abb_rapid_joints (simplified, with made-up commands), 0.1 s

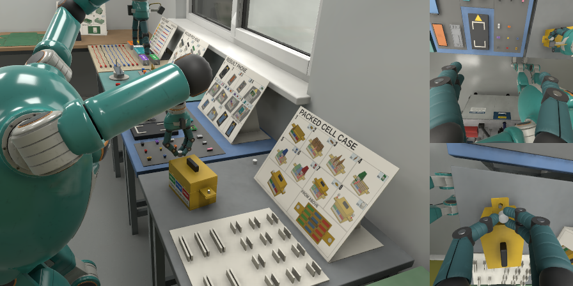R joints 129 22 -101 89 108 -65 79, 425 101 109, 5 0 -100, 99 16 5, 6, tips 0 -12 145, 12 11 146, -12 13 146. L joints 140 98 -83 104 -58 115 -48, 371 356 404, 0 -1 -100, 0 -100 1, 126, tips 0 75 145, 12 -74 147, -12 -74 147. Torso joints 433. Base. Camera 114 -907 696, 35 81 -46, 92 -38 5
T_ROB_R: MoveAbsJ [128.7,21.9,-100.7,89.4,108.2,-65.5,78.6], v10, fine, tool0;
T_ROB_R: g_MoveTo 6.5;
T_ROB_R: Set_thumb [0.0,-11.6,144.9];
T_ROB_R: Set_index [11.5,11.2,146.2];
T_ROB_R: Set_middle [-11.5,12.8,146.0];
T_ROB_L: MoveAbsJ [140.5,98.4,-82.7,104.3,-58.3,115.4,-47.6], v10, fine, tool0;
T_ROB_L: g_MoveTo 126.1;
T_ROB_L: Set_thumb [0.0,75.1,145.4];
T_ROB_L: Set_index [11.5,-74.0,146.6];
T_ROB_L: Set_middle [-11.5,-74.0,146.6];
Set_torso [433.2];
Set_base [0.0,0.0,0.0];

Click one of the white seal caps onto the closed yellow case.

T_ROB_R: MoveAbsJ [128.4,21.1,-100.5,88.6,108.4,-65.6,78.6], v40, fine, tool0;
T_ROB_R: g_MoveTo 0.4;
T_ROB_R: Set_thumb [0.0,1.5,138.9];
T_ROB_R: Set_index [11.5,0.3,141.4];
T_ROB_R: Set_middle [-11.5,0.8,141.0];
T_ROB_L: MoveAbsJ [140.5,98.4,-82.7,104.3,-58.4,115.4,-47.7], v10, fine, tool0;
